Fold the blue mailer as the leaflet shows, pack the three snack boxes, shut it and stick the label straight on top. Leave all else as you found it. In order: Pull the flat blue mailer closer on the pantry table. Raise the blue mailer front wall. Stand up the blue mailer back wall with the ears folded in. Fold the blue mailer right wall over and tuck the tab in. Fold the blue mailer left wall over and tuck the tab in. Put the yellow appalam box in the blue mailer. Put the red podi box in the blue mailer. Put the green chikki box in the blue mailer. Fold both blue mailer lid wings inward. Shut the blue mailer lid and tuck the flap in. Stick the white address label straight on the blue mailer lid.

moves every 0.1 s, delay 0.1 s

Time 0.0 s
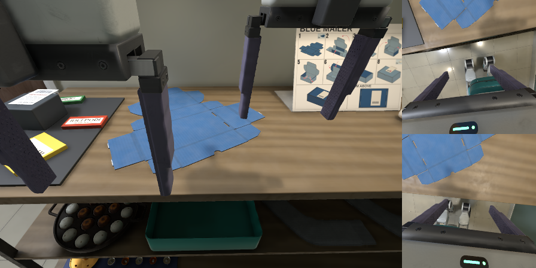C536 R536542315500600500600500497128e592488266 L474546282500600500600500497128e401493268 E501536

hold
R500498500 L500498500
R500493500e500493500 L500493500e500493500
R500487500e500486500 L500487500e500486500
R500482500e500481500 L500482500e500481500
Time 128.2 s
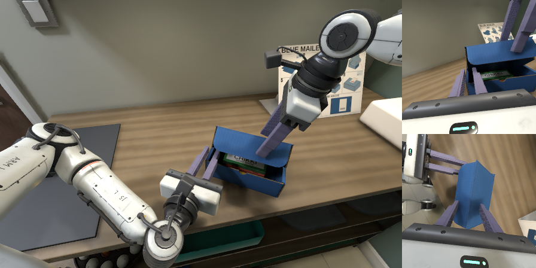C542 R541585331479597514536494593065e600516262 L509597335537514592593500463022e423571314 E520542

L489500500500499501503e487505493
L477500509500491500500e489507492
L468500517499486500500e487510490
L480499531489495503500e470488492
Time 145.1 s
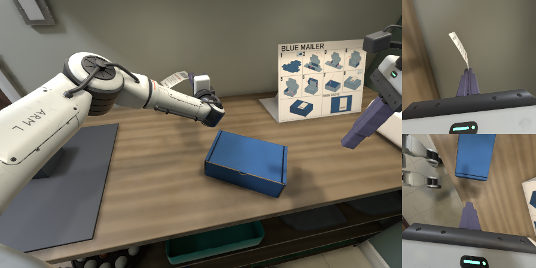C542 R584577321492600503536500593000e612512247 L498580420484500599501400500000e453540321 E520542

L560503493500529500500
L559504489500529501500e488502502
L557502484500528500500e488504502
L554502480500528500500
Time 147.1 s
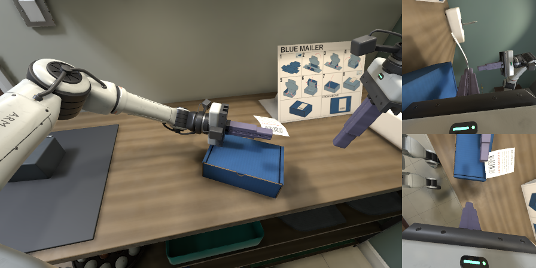C542 R579579325492600503536500593000e609513252 L546588337594502466501400497000e436542322 E520542

R475507524 L460505465500520498500
R475507524e475503523 L466506474499516498500
R479507521e477502519 L479505485499510497500
R483505517 L491504495499504497500
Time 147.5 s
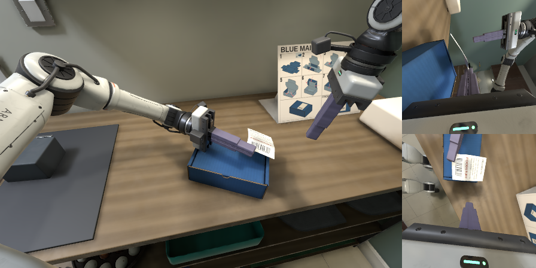C542 R569581335492600503536500593000e598514262 L533589326583504445502400496000e435540322 E520542

R490503510 L497503499
R496501504
hold
hold
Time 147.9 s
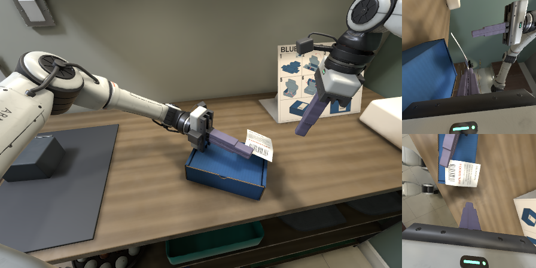C542 R566582337492600503536500593000e595515264 L533589325583504444502400495000e435540322 E520542

hold
hold
hold
R500500502
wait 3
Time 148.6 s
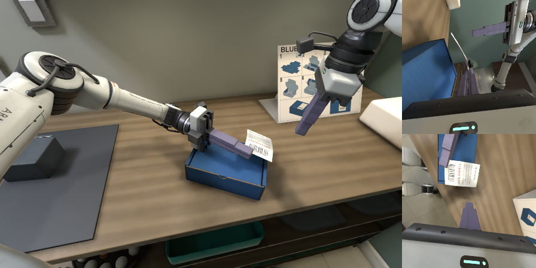C542 R566582338492600504536500593000e595515264 L533589325583504444502400495000e435540322 E520542

L498497501
R499501500 L497491501
R495500500500499500500 L492485500
R489499499 L485483498498498497500
R483500499500499500500 L476490497499498498500
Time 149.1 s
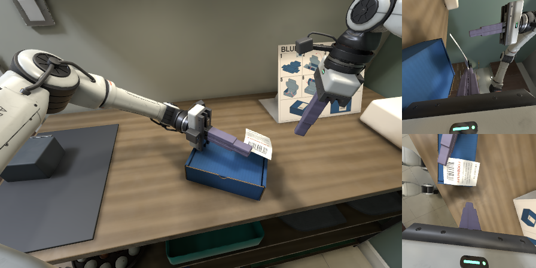C542 R565582338492600503536500593000e595515264 L531586325583502444500400497000e432538321 E520542

R480500499500498500500 L471498497500498499500e469499493
R479501499 L475506497500498499500
R479500499500499500500 L482512497
R483500499500499500500 L491514498
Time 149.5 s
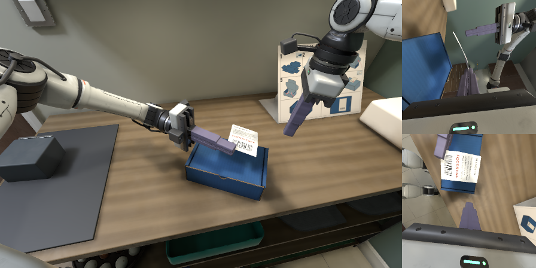C542 R556582337492600503534500594000e592515266 L519585323585500447499400497000e420538319 E520542

R487500500500498500500 L499512500500500501500
R493500500 L502508500
L501503500500500500500
hold
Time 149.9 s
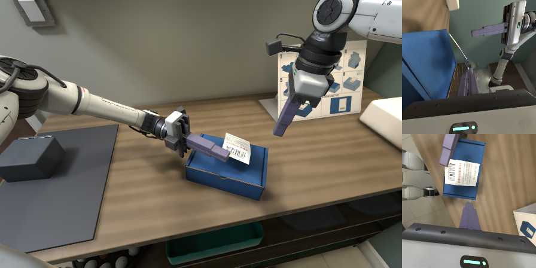C542 R551582337492600503532500595000e590515267 L518590323585501447499400498000e420540319 E520542

hold
R491502504 L500505500500501500500
R480504508e482501509 L499510500500502500500
R471507511e474502512 L499513501
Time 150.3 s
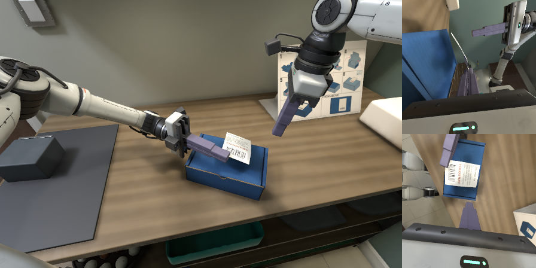C542 R550582338492600503532500595000e588515268 L518591323585501447499400497000e421541319 E520542

R468509513 L500514501500501500500
R468515513 L500513500
R472519512 L500511501
R479522509 L500509500
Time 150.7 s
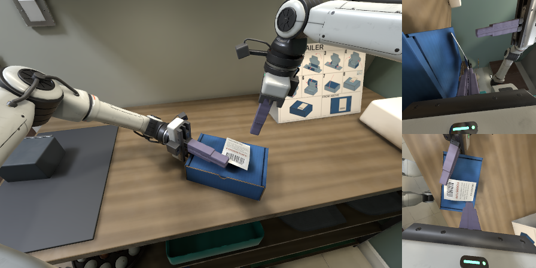C542 R536587343492600503532500595000e576518274 L518596323584500445499400498000e424545320 E520542

R486523506 L500506500
R492523504
R495521503 L501501500
R498517502e497506502 L501500501
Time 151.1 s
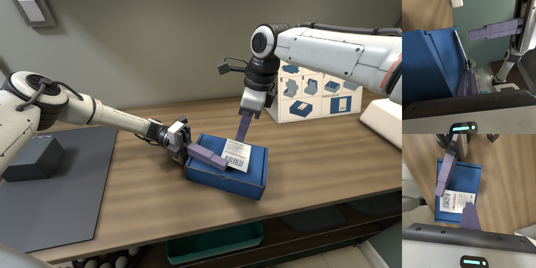C542 R529598346492600503532500595000e569526278 L518599324584500445499400498000e425547320 E520542

R500513501
R501509501 L500500502
R501508500
hold
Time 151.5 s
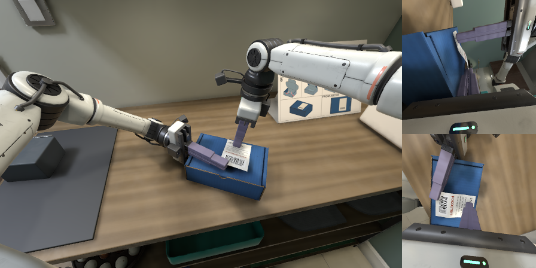C542 R529603346492600503532500595000e569528278 L518599324584501445499400498000e425547320 E520542

R501504500
hold
hold
L501499500500500500510
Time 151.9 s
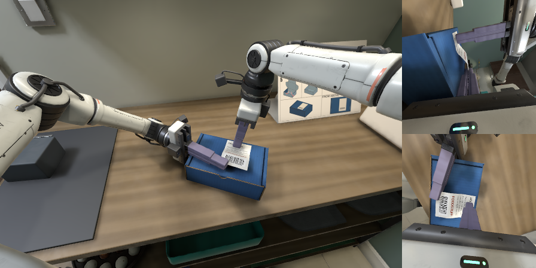C542 R529603347492600503532500595000e569528278 L518599324584501445499400498000e425547320 E520542

hold
L500500500
hold
hold
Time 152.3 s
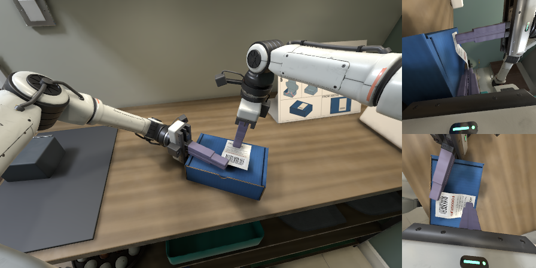C542 R529603347492600503532499595000e569528278 L518598324584501445499400497009e425547320 E520542

hold
hold
hold
hold
hold
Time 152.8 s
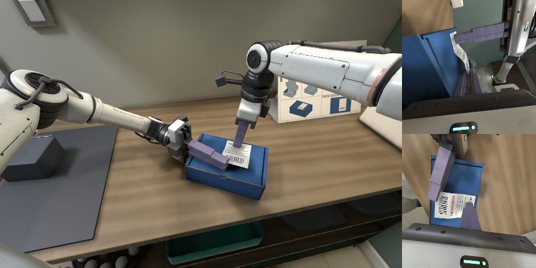C542 R529603347492600503532499595000e569528278 L518598324584501445500400497009e425546320 E520542

L499503497
L497503491
L490504486
L482504485
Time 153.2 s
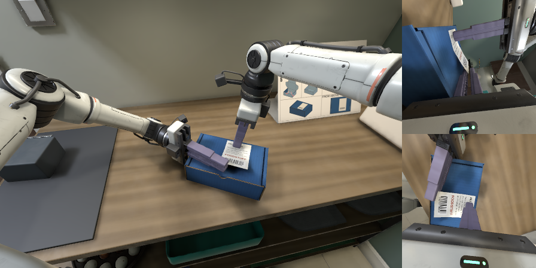C542 R529603347492600503532500595000e569528278 L517598322584502445500400497009e424546320 E520542

R500500499 L475500493499500499513
R500493497 L469494507
R496489487 L470481515499499499540
R491489471 L477466514500499500540e484479494
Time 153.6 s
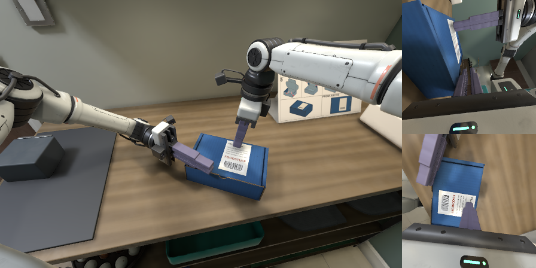C542 R528601345492600503532500595000e570527278 L506596321584501445499400497011e416544317 E520542

R490496470 L486463508500500500540
R495505485 L494468504500501500528
R498512497 L498480502
R500514499 L500491501499500499500e496499498
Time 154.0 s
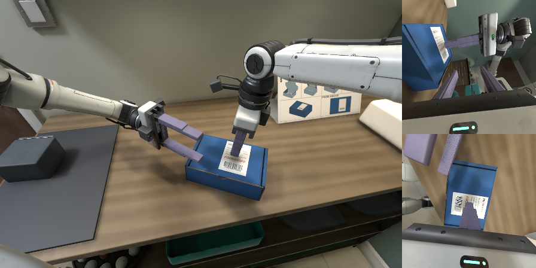C542 R525602336492600503532499595000e576523275 L501581325583502445500400497070e409534314 E520542

R500506498 Le496504498
R499493497e500493498
R496489489e503487496 L500500500
R492491476e509485493
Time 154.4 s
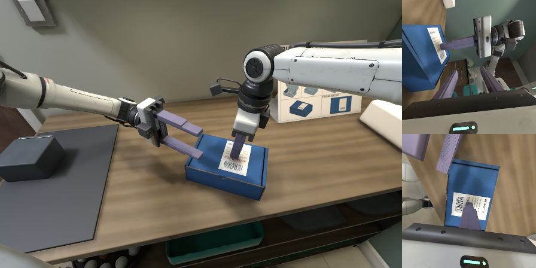C542 R525601335492600503532500595000e577522275 L501580325584500445499400498070e408535314 E520542

R492499474e510490494
R496506486e505498498
R499510497e500503501
R500512499
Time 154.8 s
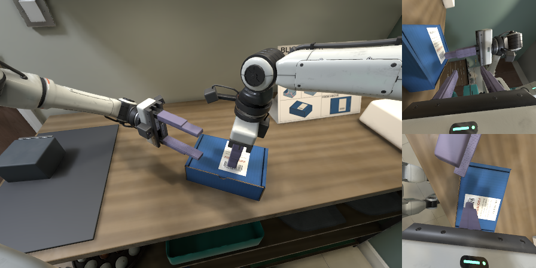C542 R522603327492600503532499595000e580518273 L501581325584500445499400498070e408535314 E520542

R499502499
R499487499
R506474496500500500527
R517465489
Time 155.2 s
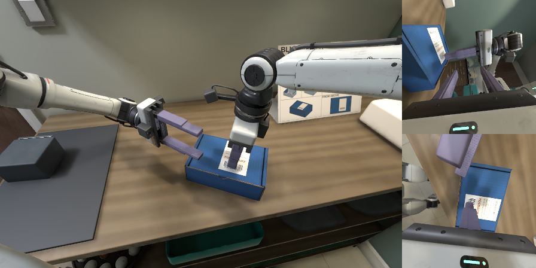C542 R522600326492600503532500595000e580518273 L501580325584500445499400498070e408535314 E520542

R524461484500500500540e524477480
R527461482500500500540e524477478
R524465483499500500540e521482479
R519472487499500500540e515488484
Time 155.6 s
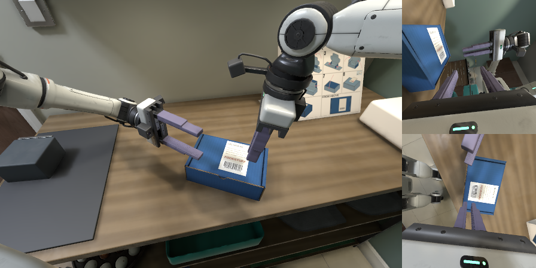C542 R533583319492600504532499595023e590509265 L501581325584500445499400498070e408535314 E520542

R512482491499500500536e510493489
R505492496
hold
hold
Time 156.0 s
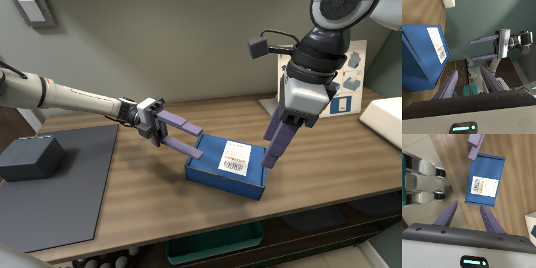C542 R537576316491600503532500595070e595505259 L501580325584500445499400498070e408535314 E520542

hold
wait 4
R500500499
hold
hold
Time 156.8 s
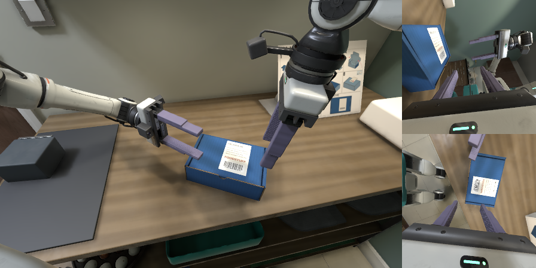C542 R537576316492600503532500595070e594505259 L501580325584500445499400498070e408535314 E520542

hold
hold
hold
hold
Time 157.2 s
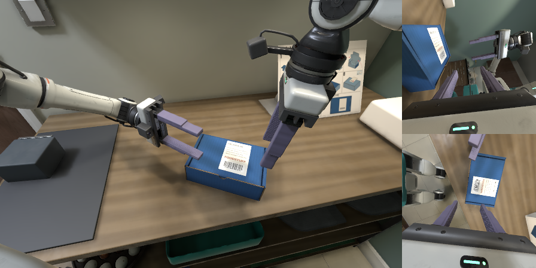C542 R537576316492600503532500595070e594505259 L501580325584500445499400498070e408535314 E520542

hold
hold
hold
hold
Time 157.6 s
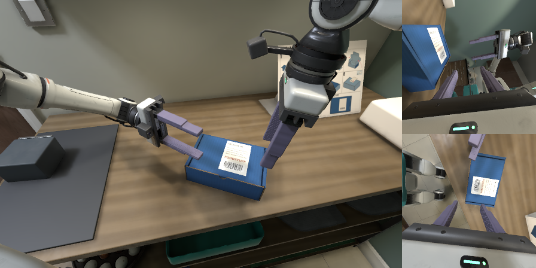C542 R537576316492600503532500595070e594505259 L501580325584500445499400498070e408535314 E520542

done
